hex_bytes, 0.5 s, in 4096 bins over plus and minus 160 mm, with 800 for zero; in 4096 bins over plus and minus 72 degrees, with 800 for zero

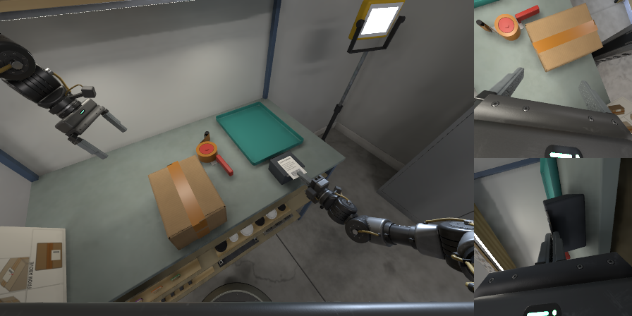R 275 650 461, -49 14 86, 6 99 -13, 3. L -388 396 411, 47 88 -4, -8 0 -100, 109. Base. Head 0 49. Camera 1577, 0 76 65, 100 0 0

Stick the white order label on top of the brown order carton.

8037C17A2800800800FFF80080080080080080002B800800800800800
